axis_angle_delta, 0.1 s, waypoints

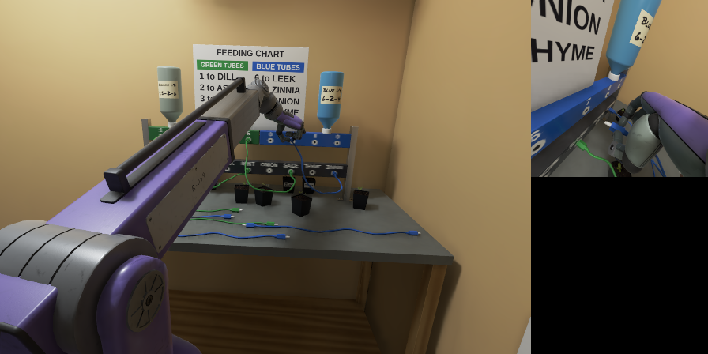R 850 46 244, 36 4 -93, 51 -84 16, 0, tips 18 35 106, 19 56 103, 7 32 74, -8 28 70, -16 29 62. Base. Camera -89 -281 402, 87 40 -28, 42 -91 3

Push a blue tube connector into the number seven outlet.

position: 2.7 0.5 -1.4; rotation: -0.23 0.00 -0.97 3.8; thumb: 0.3 2.1 -1.5; index: 0.4 -1.6 -1.2; middle: 0.0 0.0 0.0; ring: 0.0 0.0 -0.3; little: 0.1 0.0 0.3
base: 0.0 0.0 0.1
